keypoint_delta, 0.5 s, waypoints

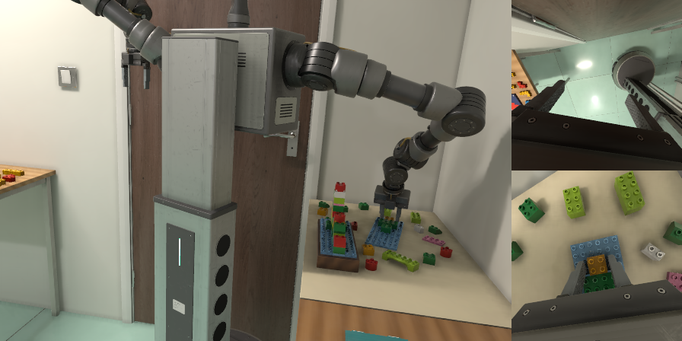R 503 463 1285, 18 90 39, 91 0 -42, 41. L -464 70 1541, 0 100 0, 84 0 -55, 110. Base. Camera 496, 1 24 97, 100 -6 0

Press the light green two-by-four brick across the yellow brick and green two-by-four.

R580447563467519445482518450 L500500500 B500500500
